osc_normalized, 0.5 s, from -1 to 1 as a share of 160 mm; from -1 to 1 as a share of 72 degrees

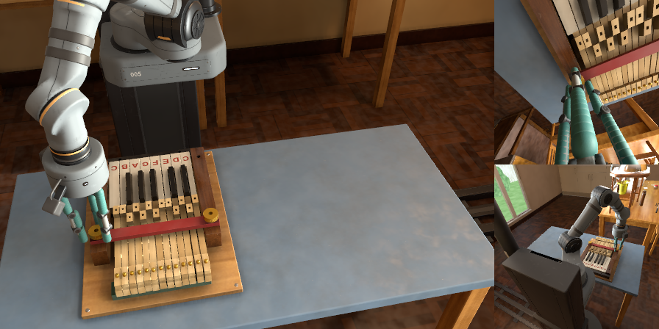R 532 -127 81, 0 -1 -100, -34 94 -1, 36. Base. Camera 1217 46 840, -73 13 -67, 18 98 0

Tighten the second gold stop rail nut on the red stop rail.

[-0.010, 0.004, 0.200, 0.000, 0.000, 0.000, -0.10, 0.000, 0.000, 0.000]
